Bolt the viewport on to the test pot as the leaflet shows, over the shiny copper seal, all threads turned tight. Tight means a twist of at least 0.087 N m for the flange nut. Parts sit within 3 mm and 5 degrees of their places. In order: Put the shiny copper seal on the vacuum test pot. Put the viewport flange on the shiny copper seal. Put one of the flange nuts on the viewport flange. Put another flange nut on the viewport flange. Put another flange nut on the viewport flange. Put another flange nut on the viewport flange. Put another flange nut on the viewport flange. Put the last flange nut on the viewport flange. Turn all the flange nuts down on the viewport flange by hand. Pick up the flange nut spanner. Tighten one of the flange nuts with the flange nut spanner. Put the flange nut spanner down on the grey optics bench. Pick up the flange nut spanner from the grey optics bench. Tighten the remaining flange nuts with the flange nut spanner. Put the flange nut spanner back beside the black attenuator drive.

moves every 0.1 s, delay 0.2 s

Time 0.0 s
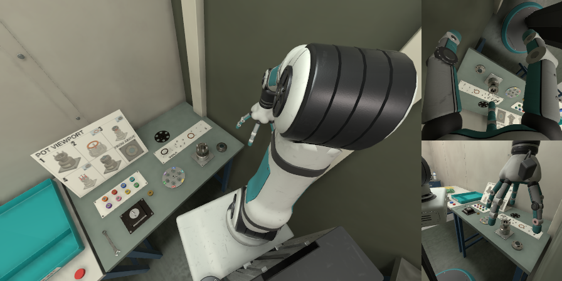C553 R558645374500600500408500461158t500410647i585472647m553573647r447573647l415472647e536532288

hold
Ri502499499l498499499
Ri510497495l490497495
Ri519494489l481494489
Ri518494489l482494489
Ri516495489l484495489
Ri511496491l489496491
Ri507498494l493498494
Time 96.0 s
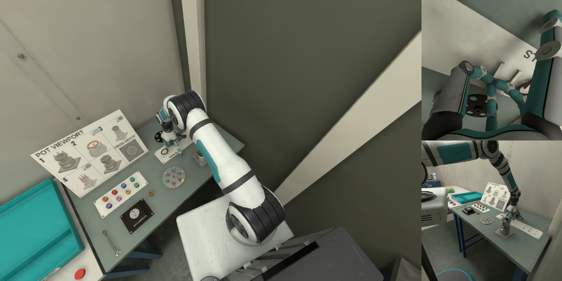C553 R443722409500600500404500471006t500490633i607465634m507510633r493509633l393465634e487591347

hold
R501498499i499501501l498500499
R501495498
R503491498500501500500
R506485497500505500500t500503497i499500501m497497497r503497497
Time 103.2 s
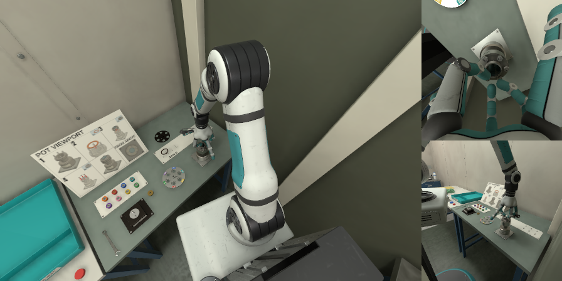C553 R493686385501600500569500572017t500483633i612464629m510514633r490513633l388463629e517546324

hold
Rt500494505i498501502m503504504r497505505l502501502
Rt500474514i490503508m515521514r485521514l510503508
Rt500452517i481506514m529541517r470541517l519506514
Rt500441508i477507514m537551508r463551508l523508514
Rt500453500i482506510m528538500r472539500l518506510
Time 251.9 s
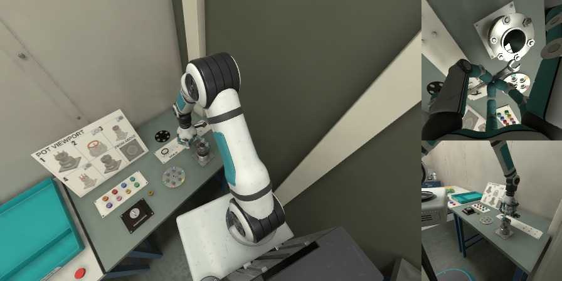C553 R474693387504600494449497414008t500487632i611464630m507510632r493509632l388463629e506555331

R499502486500476500500
R500504493500489500500
R501502498500496500500
R502500499
hold
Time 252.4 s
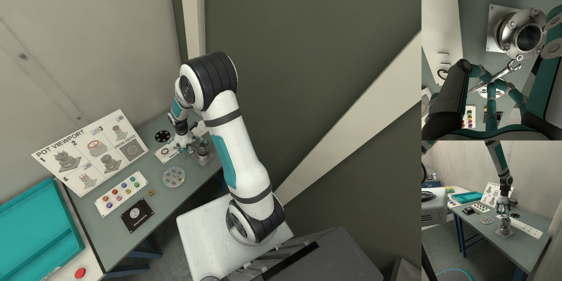C553 R472694380506600497496497400008t500487632i611464630m507510632r493509632l389463629e503553327

hold
R502500499501499501500
R502500499502497501500
R502500499
R503500499
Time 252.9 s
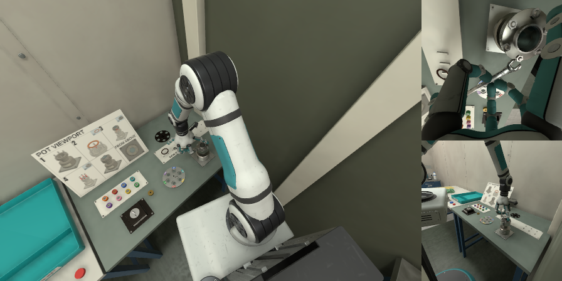C553 R472695379506600498498498400008t500487632i611464630m507510632r493509632l389463629e504552327

R505500500
R506499501
R506499502500502500500
R506499503500505500500
R504499505500511500500
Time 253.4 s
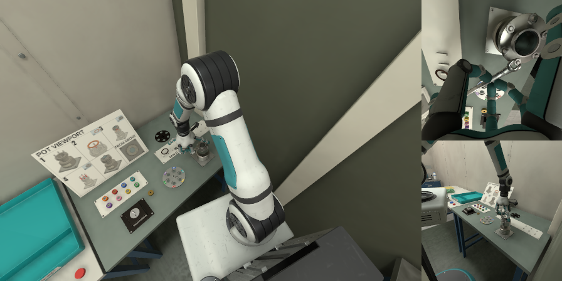C553 R474695380505600499498499400008t500487632i611464630m507510632r493509632l389463629e504552327

R503499508500518500500
R503499510500522500500
R504499509501522500500
R504499508501519500500
R504499506500515500500
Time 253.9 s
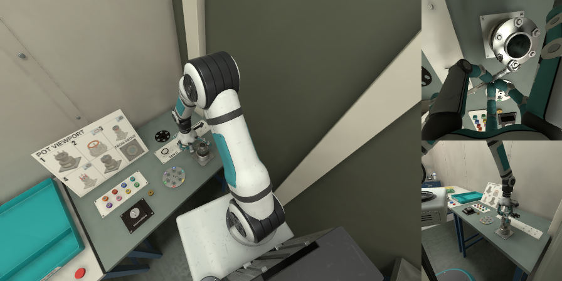C553 R475695384505600497465499406008t500487631i611464630m507510632r492509632l389463629e505554330

R503499503500509500500
hold
hold
R503499502500504501500
R503499503500509501500
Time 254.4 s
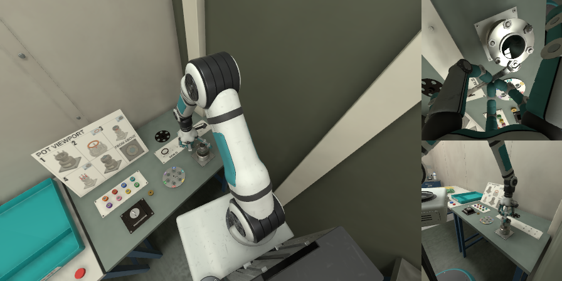C553 R476695386505600497452499412008t500487631i611464630m507510632r493509632l389463629e506554331

R503499502
R502499501500502500500
hold
hold
R500499497500494500500
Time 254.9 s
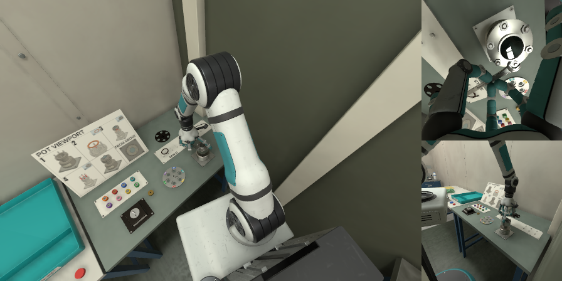C553 R476695387504600496444499417008t500488631i611464630m507510632r493509632l388463629e506554331

R499499495500489500500
R500499496500492500500
R500499499
R499499500
R497499500
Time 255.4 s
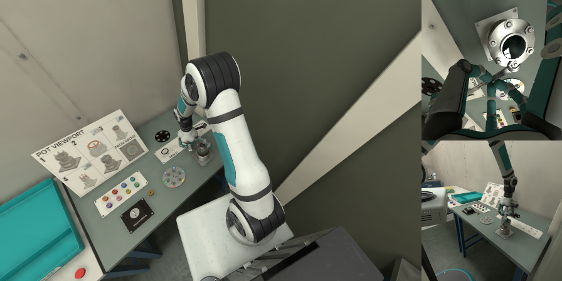C553 R476695386504600496454499411008t500487631i611464630m507510632r492509632l389463629e505554331

R496499501
R495499501
R497499500
hold
hold
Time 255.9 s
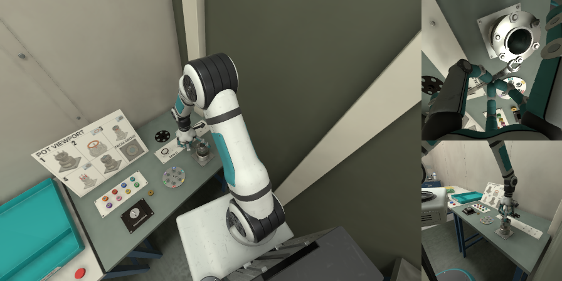C553 R473695386504600496453499412008t500487631i611464630m507510632r492509632l388463629e504555331

R501495500500500501500
R501491501499500502500
R500491507498500502500
R498493513499500502500
R497497516499499501500
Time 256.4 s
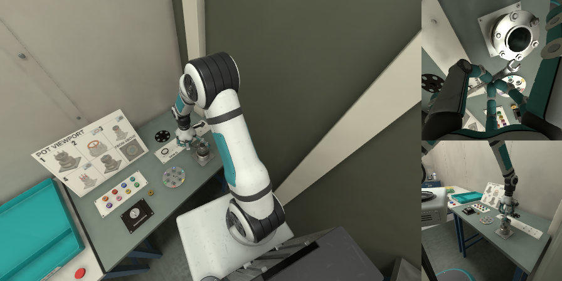C553 R473693387503600495453497412008t500487631i611464630m507510632r493509632l389463629e505554331

R497502514500498501500
R499505507
R500505501
R501503499500500500500
hold
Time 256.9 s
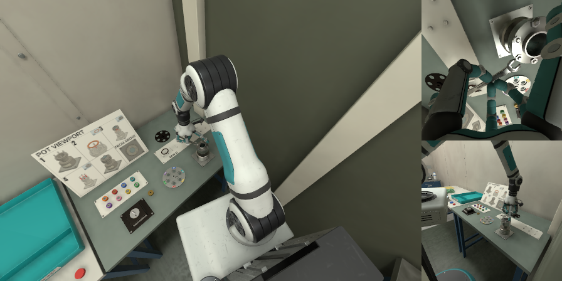C553 R471694393501600495455496411008t500487631i611464630m507510632r493509632l389463629e505558334

hold
R501499500
R501500500
R502501499
R503500499
R505500499
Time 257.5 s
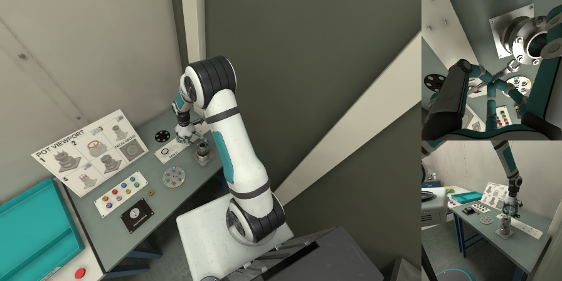C553 R471695393501600494455496411008t500487631i611464630m507510632r493509632l389463629e504558335

R506499498
R506499498
R507499499500502500500
R506499501500506500500
R505499503500509500500
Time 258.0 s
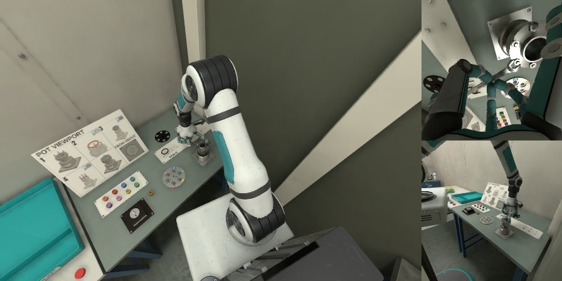C553 R473695393501600494454496411008t500487631i611464630m507510632r492509632l389463629e505558335

R504499502500506500500
R503499501
hold
hold
R501499498500494500500
R500499496500489500500
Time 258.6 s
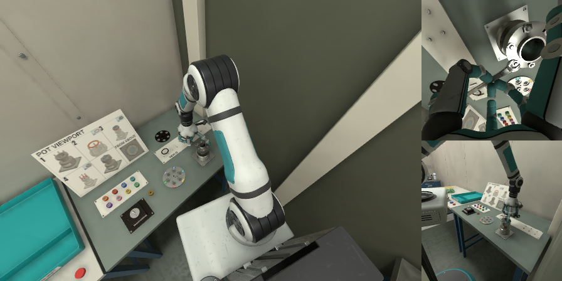C553 R474695394501600494447496415009t500488631i611464630m506511633r492510632l389463629e506558335

R500499496500491501500
R500499498
R499499500
R497499500
R495499500
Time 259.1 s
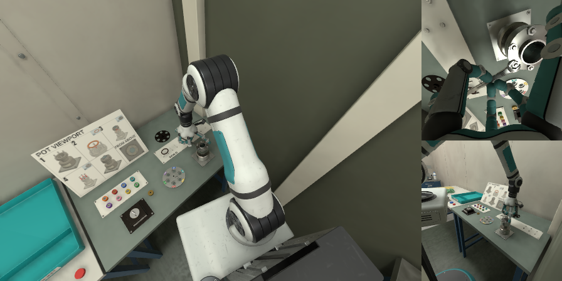C553 R474695393501600494457495410008t500488631i611464630m507510633r492509632l389463629e505557334

R494499501
hold
hold
hold
R501494499501500500500
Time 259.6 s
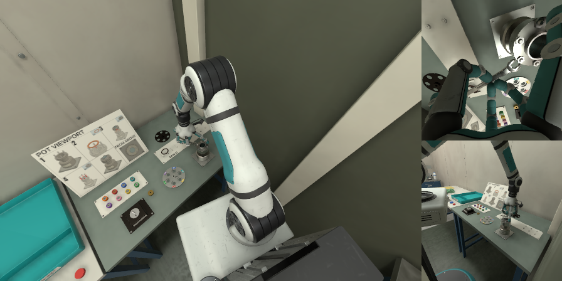C553 R471695393501600494457495410008t500487631i611464630m507510633r493509632l389463629e504558335

R502490500501501499500
R507491506500505499500
R513494513500509500500
R516498517500511500500
R515502516500511500500
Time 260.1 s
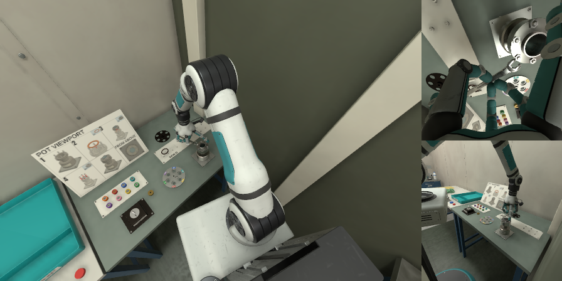C553 R472692394502600495454496411008t500487631i611464630m507510633r493509632l389463629e505557334

R509505509
R504505503500502500500
R501503499
R501501499
hold
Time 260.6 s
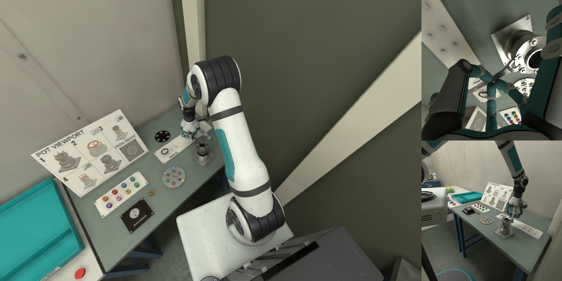C553 R477694400501600495442496419008t500487631i611464630m507510633r493509632l389463629e507559337

hold
R501500499
R502500498501500501500
R502500498
R503500499500500501500
R504500499
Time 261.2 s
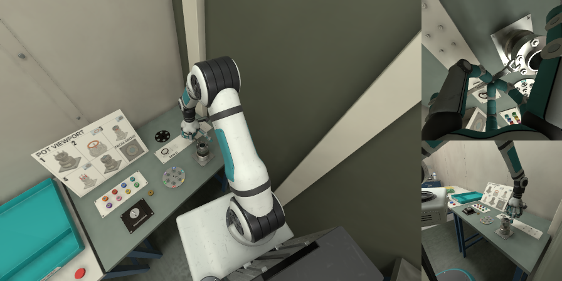C553 R478695400500600495442496419008t500487631i611464630m507510633r493509632l389463629e508559337

R506500498
R508499498500502500500
R509499499500506500500
R508499501500511500500
R507499503500513500500
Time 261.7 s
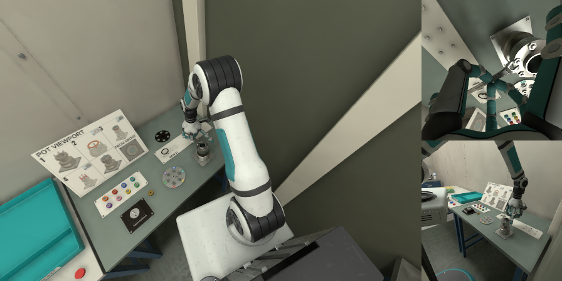C553 R479695400500600495441496420008t500487632i611464630m506510632r492509632l389463629e509559337

R505500502500509500500
hold
hold
hold
R504499500500505500500
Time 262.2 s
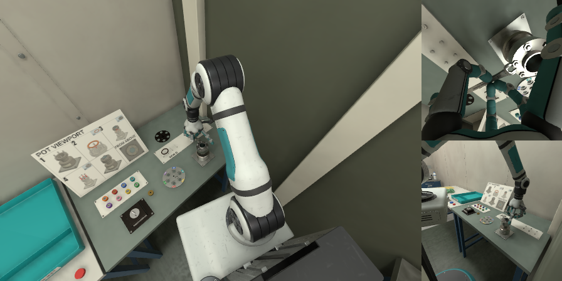C553 R481695401499600495429496430009t500487632i611464630m506511632r492509632l389463629e510559338

R506499502500510500500
R506499502500511500500
R506499502500511500500
R505499500500507500500
hold
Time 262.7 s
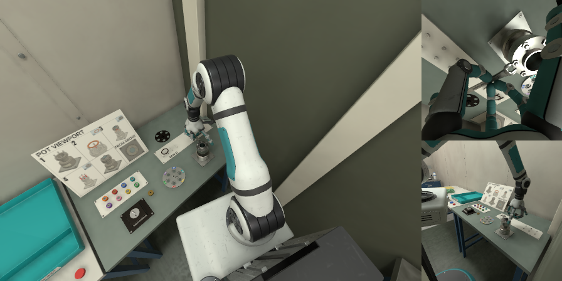C553 R482695402498600496421496438009t500487632i611464630m505511632r492509632l389463629e510559338

hold
R502500499
R503500499499501500500
R504499500499505500500
R505499501500509500500
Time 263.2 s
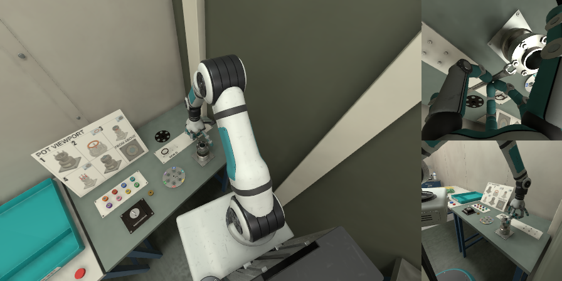C553 R483695403498600496418496443009t500487632i611464630m505511632r492509632l389463629e511559339

R506499501500511500500
R506499501500511500500
R505500500500507500500
hold
hold
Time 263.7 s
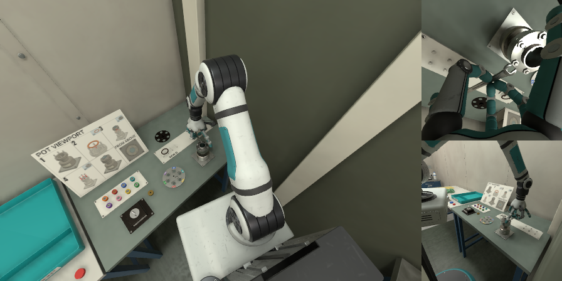C553 R484695404497600496409496458009t500487632i611464630m505511632r492509632l389463629e512559339

hold
R504499499500504500500
R506499500500508500500
R506499500500510500500
R506499500500509500500
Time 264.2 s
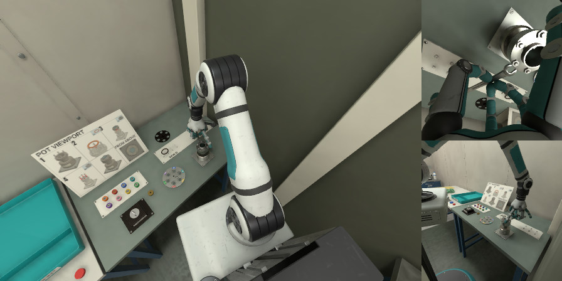C553 R485695404497600496407496463009t500487632i611464630m505511632r491509632l389463629e512559339

R504500499500506501500
hold
R502499498500500500500
hold
R502500498500500500500
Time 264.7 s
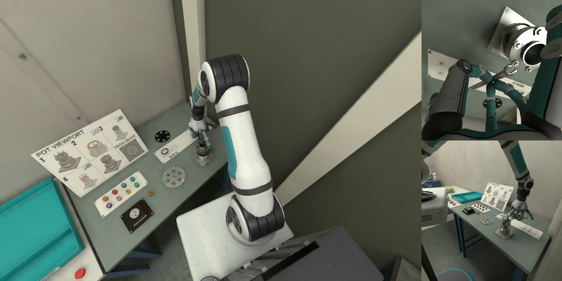C553 R486695405496600497404495473009t500487632i611464630m505511632r491509632l389463629e513559339

R504500499500505500500
R505499499500508500500
R504499499500506500500
hold
hold
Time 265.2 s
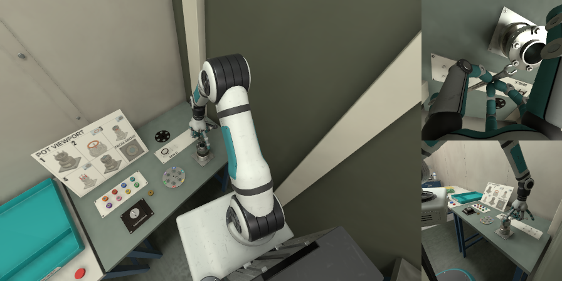C553 R487695405496600497402495480009t500487632i611464630m505511632r491509632l389463629e513559339

R504500499500504500500
R505500499500507500500
R504499499500505500500
R503499498
hold
